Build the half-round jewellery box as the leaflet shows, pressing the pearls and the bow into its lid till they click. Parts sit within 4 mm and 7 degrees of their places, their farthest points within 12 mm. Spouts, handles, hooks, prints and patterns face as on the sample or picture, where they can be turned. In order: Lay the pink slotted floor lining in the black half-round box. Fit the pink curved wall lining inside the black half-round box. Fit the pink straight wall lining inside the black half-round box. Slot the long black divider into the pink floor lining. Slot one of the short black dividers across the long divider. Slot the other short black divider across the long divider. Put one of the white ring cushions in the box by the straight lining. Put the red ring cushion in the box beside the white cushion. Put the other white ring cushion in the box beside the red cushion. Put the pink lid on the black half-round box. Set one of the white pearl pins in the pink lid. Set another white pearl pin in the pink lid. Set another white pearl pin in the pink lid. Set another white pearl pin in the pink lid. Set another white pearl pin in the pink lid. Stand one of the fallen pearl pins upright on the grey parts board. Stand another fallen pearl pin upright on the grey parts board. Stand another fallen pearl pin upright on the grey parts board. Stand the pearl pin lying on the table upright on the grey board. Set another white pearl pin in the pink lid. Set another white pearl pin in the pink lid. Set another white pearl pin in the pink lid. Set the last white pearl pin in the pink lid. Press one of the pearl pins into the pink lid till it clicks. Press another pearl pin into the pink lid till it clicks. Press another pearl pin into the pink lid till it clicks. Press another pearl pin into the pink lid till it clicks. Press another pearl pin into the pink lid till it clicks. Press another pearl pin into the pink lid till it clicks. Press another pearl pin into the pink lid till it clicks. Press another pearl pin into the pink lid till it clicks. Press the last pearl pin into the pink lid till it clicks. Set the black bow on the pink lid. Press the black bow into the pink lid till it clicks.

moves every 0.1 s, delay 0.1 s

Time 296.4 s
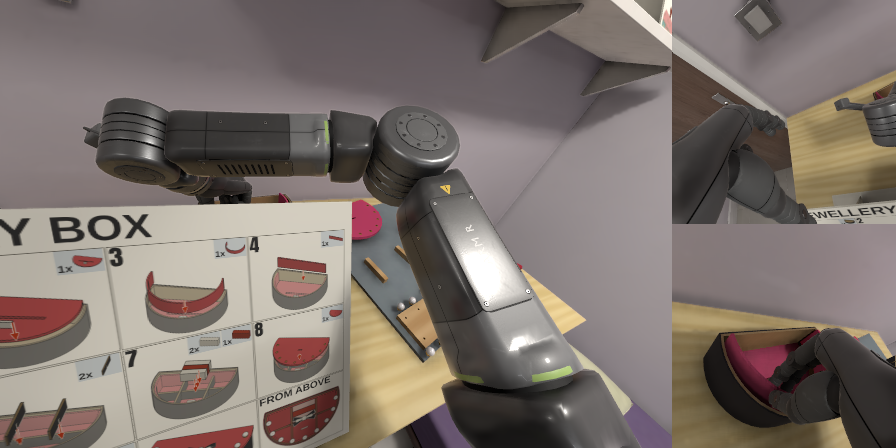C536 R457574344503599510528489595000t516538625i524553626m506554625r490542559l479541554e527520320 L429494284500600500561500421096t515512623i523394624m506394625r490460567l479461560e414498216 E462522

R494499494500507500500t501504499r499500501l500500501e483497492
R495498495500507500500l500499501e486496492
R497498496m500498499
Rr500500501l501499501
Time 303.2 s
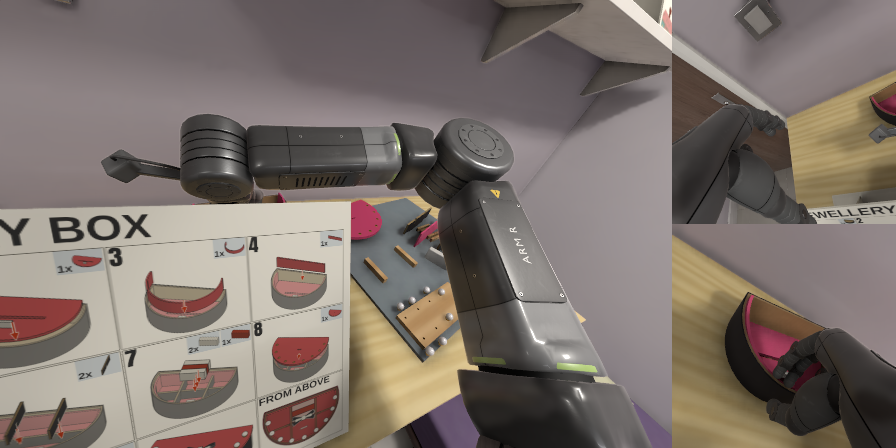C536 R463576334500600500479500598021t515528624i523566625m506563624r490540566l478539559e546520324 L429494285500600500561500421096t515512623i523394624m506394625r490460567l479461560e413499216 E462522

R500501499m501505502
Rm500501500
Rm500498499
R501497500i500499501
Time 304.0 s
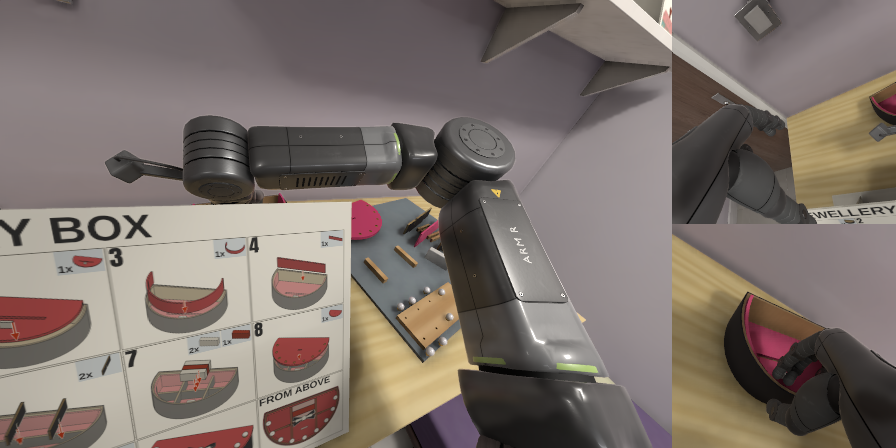C536 R464576335500600500478500598022t515528624i523565626m507566625r490540566l478539559e547520324 L429494284500600500561500421096t515512623i523394624m506394625r490460567l479461560e413499216 E462522

R504511503
R501509500
hold
R500500498
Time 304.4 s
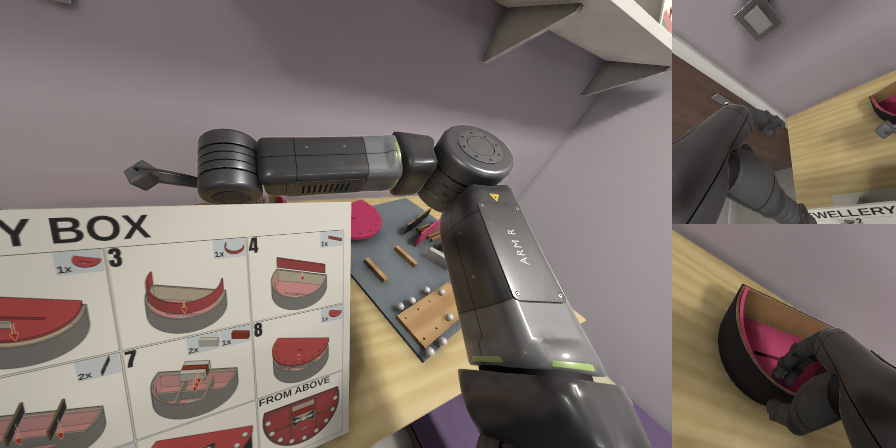C536 R465580337500600500479500598022t515528624i523565626m507566625r490540566l478539559e549522325 L429494284500600500561500421096t515512623i523394624m506394625r490460567l479461560e413499216 E462522

hold
hold
Rt500502500i500495499m500498500
Rt500504500i500493499m500495500
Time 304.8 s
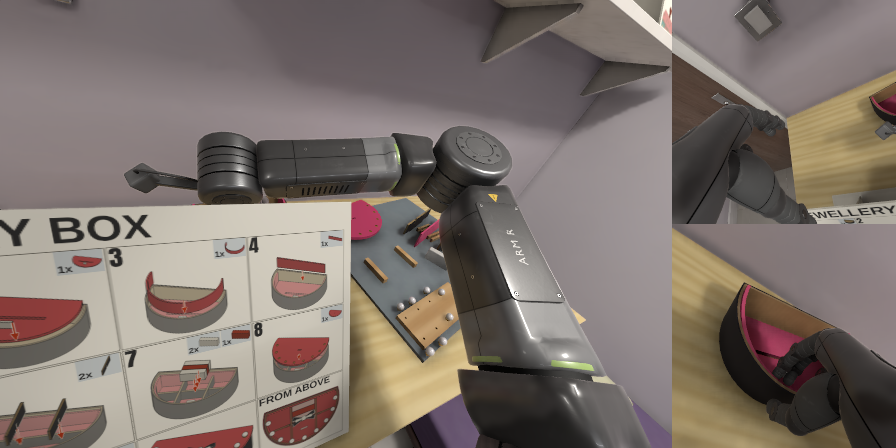C536 R465581337500600500479500598022t515528624i523565626m507566625r490540566l478539559e549522326 L429494284500600500561500421096t515512623i523394624m506394625r490460567l479461560e413499216 E462522

hold
R500499499t500504500i500496500m500495500
Rt500504500i500501500m500495500
Rm500495500
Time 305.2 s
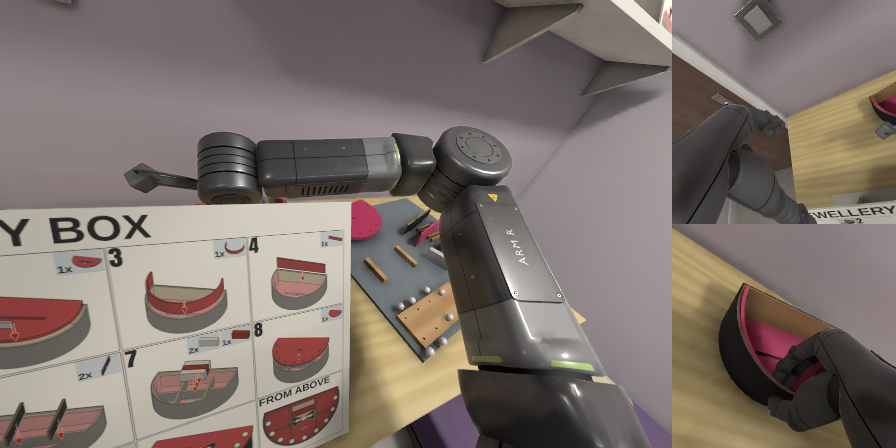C536 R465581337500600500479500598012t515533624i524558625m507560625r490540566l478539559e549522325 L429494284500600500561500421096t515512623i523394624m506394625r490460567l479461560e413499216 E462522

R500500499t500504500m500495500
Rt500501500i500499500m500499499
Rt501505498i500497499m499498498r500500499l501500499
Rt501508497i499496499m499496498r500500497l501500497
hold
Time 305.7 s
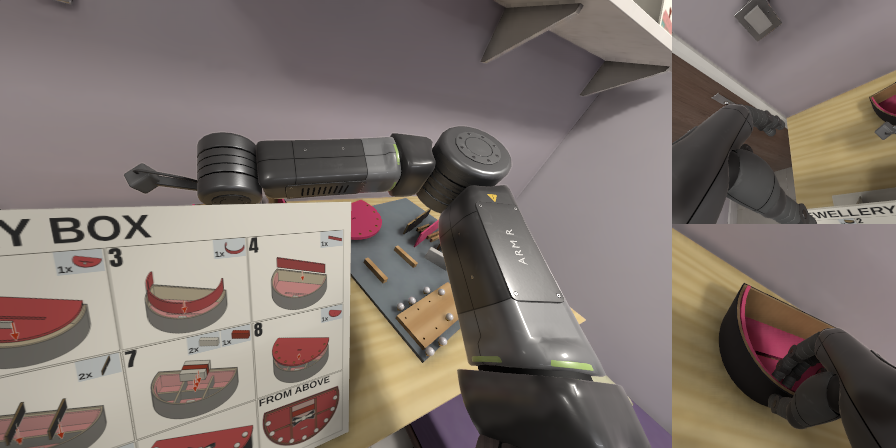C536 R465581337500600500479500598008t515535624i524558625m506558625r490540565l479539559e549522326 L429494284500600500561500421096t515512623i523394624m506394625r490460567l479461560e413499216 E462522

R500500499i500497499r500500497l501500497
R501501499m500496498r500500497l501501498
R501502499l501501498
R500503500r500500497l500500498
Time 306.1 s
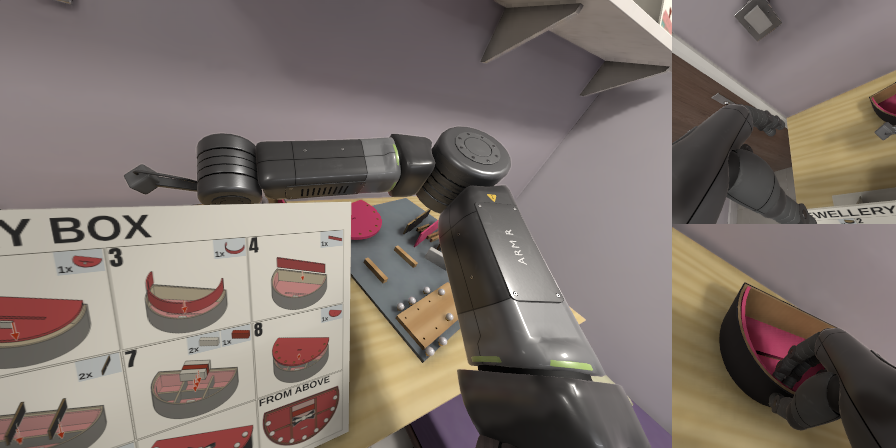C536 R465581337500600500478500598006t515536624i524557624m506557625r490540562l479540556e549522326 L429494284500600500561500421096t515512623i523394624m506394625r490460567l479461560e413499216 E462522

R500504500l500500498
R500505500i499499500m500497499r500501497l500500498
R501505499l500501498
R501504499r500501498
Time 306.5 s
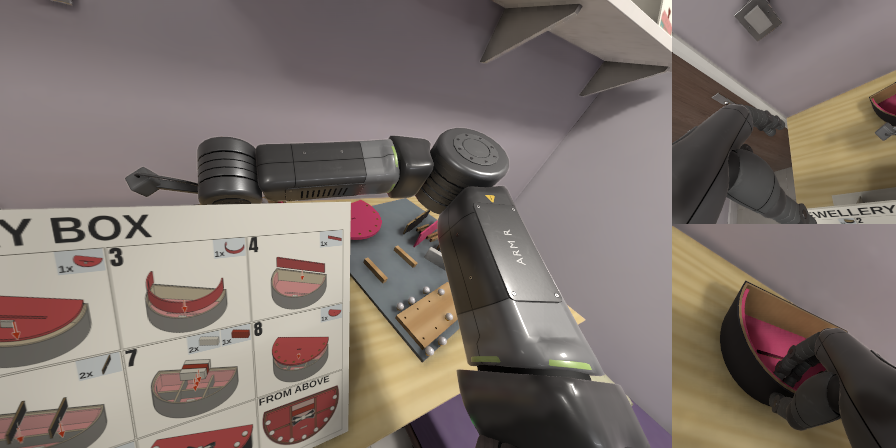C536 R465582338500600500478500598006t515536623i524557624m506556624r490540559l479540553e548523326 L429494285500600500561500421096t515512623i523394624m506394625r490460567l479461560e413499216 E462522

Rr500501498l500501499
Rl500501499
Rr499501499
Rr499501499
Rt500505499
R500501500t500502500i500499500m500499500
R500500500t500499500i500501500m500501500r501499500
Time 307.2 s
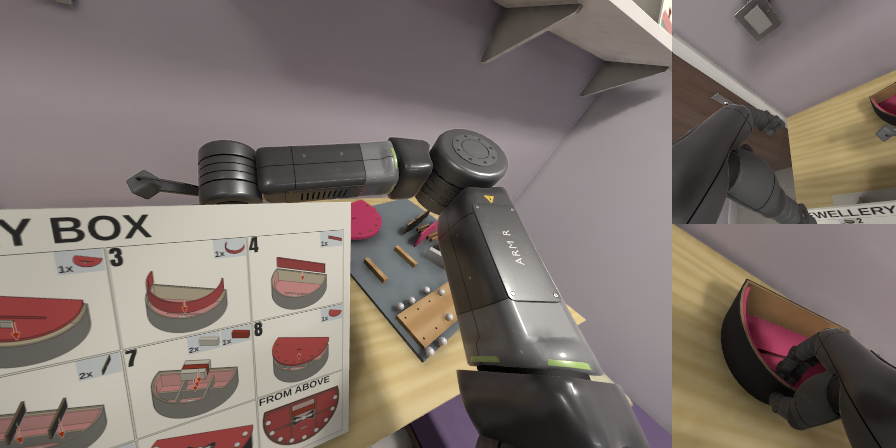C536 R465583337500600500478500598006t515536623i523557625m506556625r490542556l478542551e548523326 L429494285500600500561500421096t515512623i523394624m506394625r490460567l479461560e413499216 E462522

hold
R501498499t500499500i500502500m500502500
R501494499t500498500i500503500m500503500
R501490499t500497500i500504500m500503500
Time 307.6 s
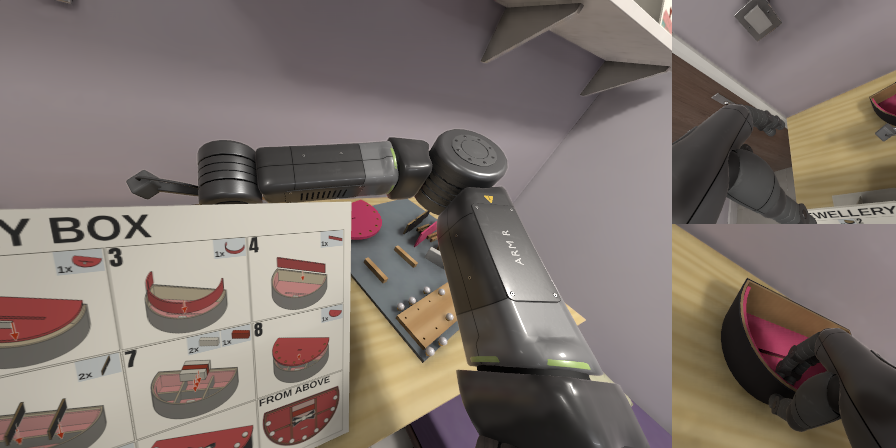C536 R465583337500600500479500598009t515534624i523558625m506558625r491541556l478542551e549523326 L429494284500600500561500421096t515512623i523394624m506394625r490460567l479461560e413498216 E462522

R500484499m500504500r500500502l500499501
R500477499i500503500m500504500r499501504l500498504e498489495
R500472499t500498501i501502501r499499505l500499503
R500471499i501502501l501499505
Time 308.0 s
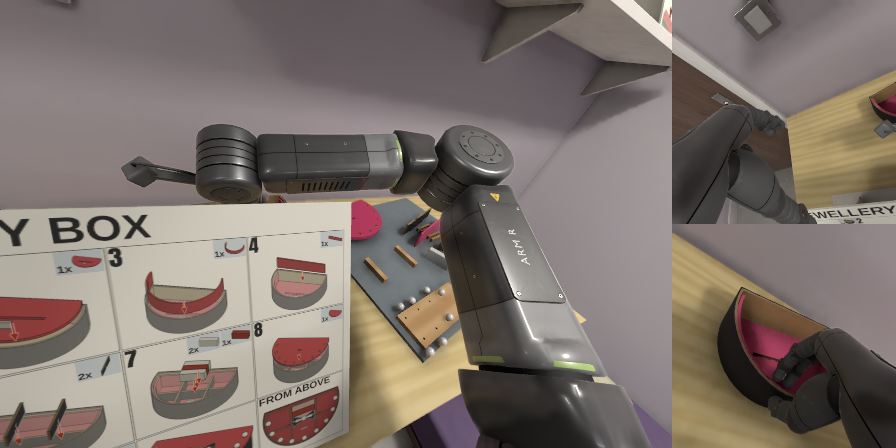C536 R465577337500600500479500598016t515531624i523562624m507562625r490542558l478541552e549521325 L429494284500600500561500421096t515512623i523394624m506394625r490460567l479461560e413498216 E462522

R500477499m500501501r500498504
R500483499l500500503
R500490499r500499503l500500502
Rr500500502l500500502
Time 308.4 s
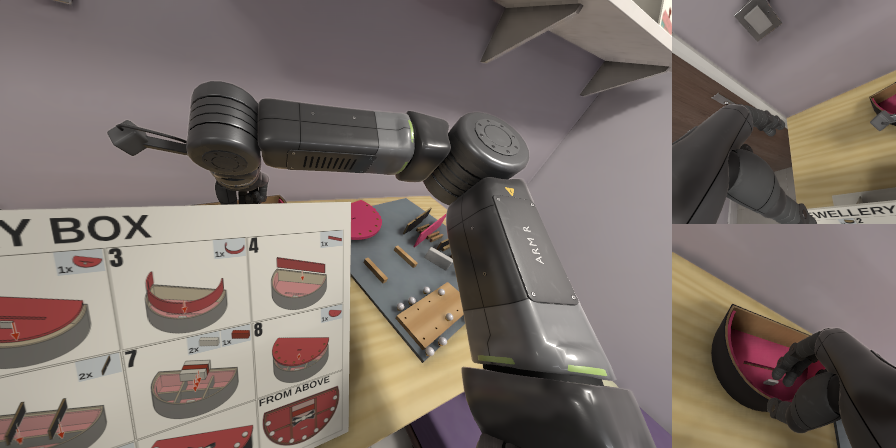C536 R465568337500600500479500598019t514530625i524564625m507564625r490540563l479540557e550517323 L429494284500600500561500421096t515512623i523394624m506394625r490460567l479461560e413499216 E462522

hold
Rr500501501
Rl501499501
R501500498t501499500i500502500m500501500
R501504495r500500501
R501509492i500501500
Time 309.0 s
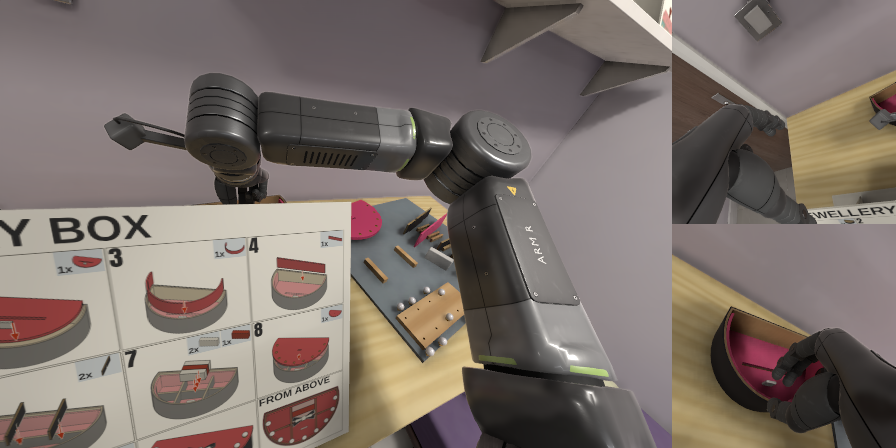C536 R465567337500600500479500598021t515529625i524565625m507565626r490540566l479539560e550517323 L429494284500600500561500421096t515512623i523394624m506394625r490460567l479461560e413499216 E462522

R501513490500500499500
R501513490
R500511494e495501500
R500508497
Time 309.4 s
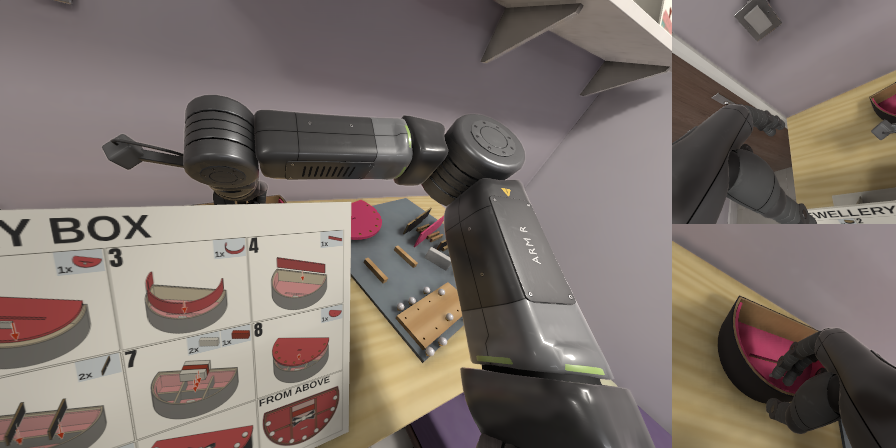C536 R465572334500600500479500598022t515529625i524565625m507565626r490540566l479539560e549518324 L429494284500600500561500421096t515512623i523394624m506394625r490460567l479461560e413499216 E462522

R500506500
R500505502
R501506502
R501505501
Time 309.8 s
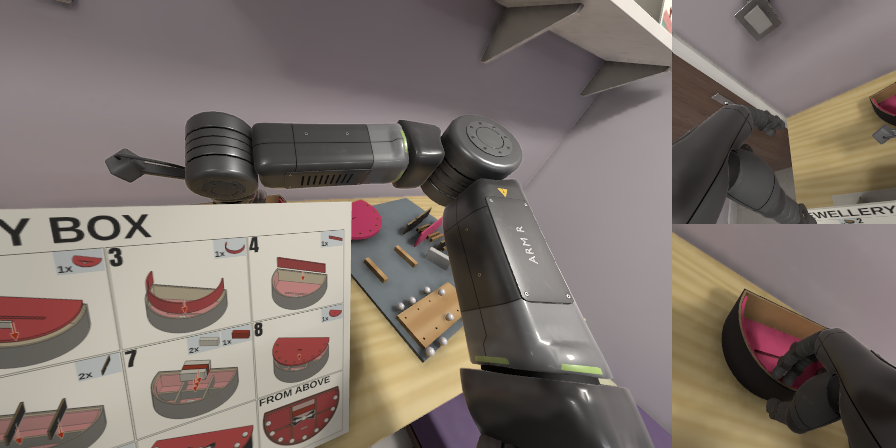C536 R465575334501600500479500598022t515529625i524565625m507565626r490540566l479539560e548519324 L429494284500600500561500421096t515512623i523394624m506394625r490460567l479461560e413498216 E462522

hold
hold
hold
R500497501
